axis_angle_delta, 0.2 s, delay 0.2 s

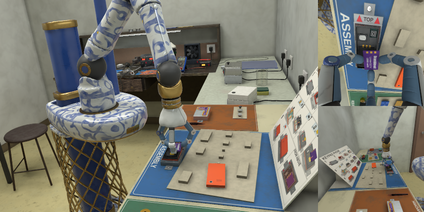R 440 52 44, 0 0 -100, 99 14 1, 37, tips 0 -27 133, 23 14 132, -21 13 132. Base. Camera 1035 -498 474, -73 61 -32, 66 74 -10

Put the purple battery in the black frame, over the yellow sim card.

position: -0.9 -0.9 -0.3; rotation: 0.03 0.10 -1.00 5.3; gripper: 2.2; thumb: 0.0 0.3 -0.2; index: -0.2 -0.4 -0.2; middle: 0.0 0.0 0.0
base: 0.0 0.0 0.0
